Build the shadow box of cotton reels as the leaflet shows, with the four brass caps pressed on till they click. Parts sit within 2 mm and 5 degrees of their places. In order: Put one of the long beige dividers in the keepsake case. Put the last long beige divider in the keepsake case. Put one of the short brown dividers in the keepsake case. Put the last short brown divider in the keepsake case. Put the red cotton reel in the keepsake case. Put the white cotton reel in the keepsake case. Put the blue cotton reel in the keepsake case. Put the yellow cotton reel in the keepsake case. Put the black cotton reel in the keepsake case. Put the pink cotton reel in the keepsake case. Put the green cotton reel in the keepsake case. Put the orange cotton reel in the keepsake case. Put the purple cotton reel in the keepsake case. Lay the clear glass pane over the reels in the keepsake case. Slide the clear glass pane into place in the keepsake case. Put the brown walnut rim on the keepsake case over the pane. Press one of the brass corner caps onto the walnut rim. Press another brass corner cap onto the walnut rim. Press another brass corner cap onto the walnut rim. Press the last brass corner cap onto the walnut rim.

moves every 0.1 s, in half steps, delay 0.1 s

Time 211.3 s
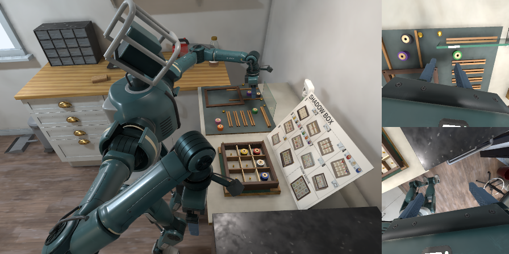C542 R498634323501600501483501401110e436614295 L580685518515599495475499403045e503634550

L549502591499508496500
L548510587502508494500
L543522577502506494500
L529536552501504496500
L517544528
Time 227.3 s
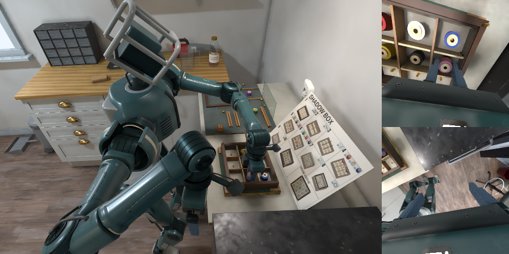C542 R498634323501600500483501401110e436614295 L551698390500600500501500400030e537642464

hold
hold
L500500500500500500510
L500500500500500500507
hold
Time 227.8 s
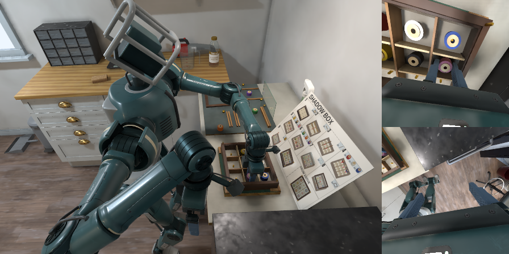C542 R498634323501600500483501401110e436614295 L551699390500600500501500400035e537643464

hold
hold
L500490500
L499476502
L501458504
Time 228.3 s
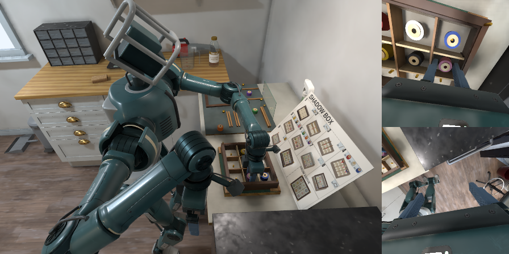C542 R498634323501600500483501401110e436614295 L551699390500600500501500400037e537643464

L502448513
L503460547501494496500
L509478579503490490500
L511490599503488488500
L510498605505486491509
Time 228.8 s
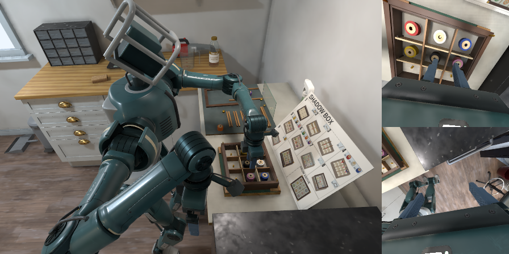C542 R498634323501600501483501401110e436614295 L552688403505600501506500400037e540637474

L511500607505486491500
L513500608505486491500
L513500606503486490500
L516502604503486488500
L520502605505486489500
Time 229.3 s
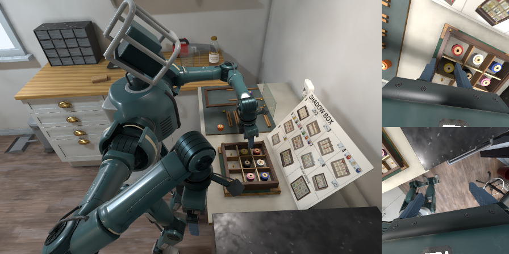C542 R498634323501600501483501401110e436614295 L556688432515599505520501402046e539637501

L525500603505488491500
L527500601505488491500
L530500600503486490500
L533498601503486490500
L536498600503488490500
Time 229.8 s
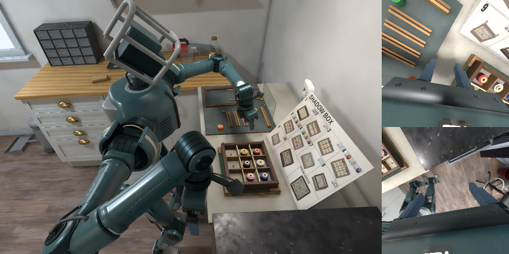C542 R498634323501600501483501401110e436614295 L562688458523597510531502405046e529636525

L538500598505488491500
L540500599505486491500
L542498599503486488500
L543500598503488488500
L540502595503488490500
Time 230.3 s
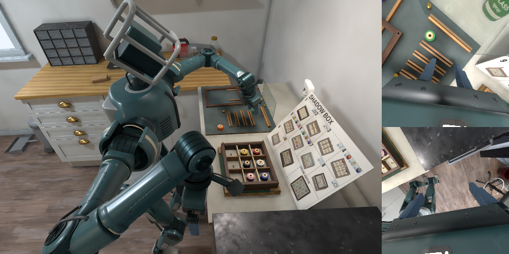C542 R498634323501600501483501401110e436614295 L574687488531594517544501410046e516635540

L538504586502490492500
L528516562502492492500e479498517
L516530538502494494500e487500511
L507528519
L503520505
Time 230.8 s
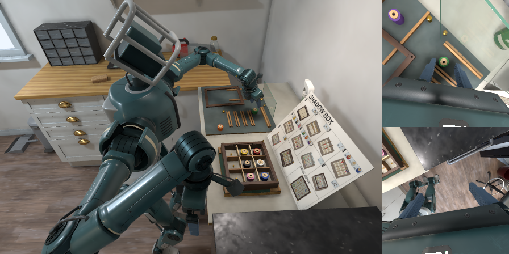C542 R498634323501600500483501401110e436614295 L581691505535591520551500414046e509635547

hold
L501504498
hold
hold
L500510500
L500522500
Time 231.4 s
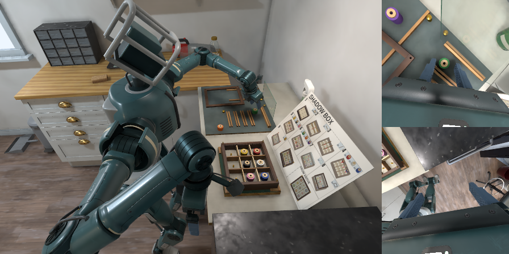C542 R498634323501600500483501401110e436614295 L582694506535591521551500414046e509636547

L500534500
L500538500
L500532500
L499520502
L500510500
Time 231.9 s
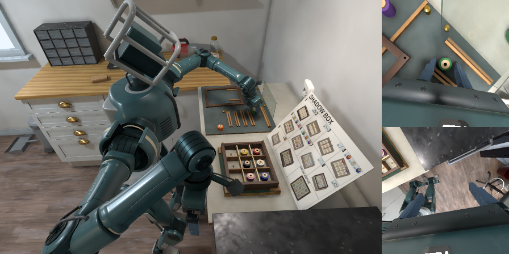C542 R498634323501600500483501401110e436614295 L581702506535591521551500414046e509638546

L500504500
hold
L500500500500500500460
L500500500500500500460
L500500500500500500460
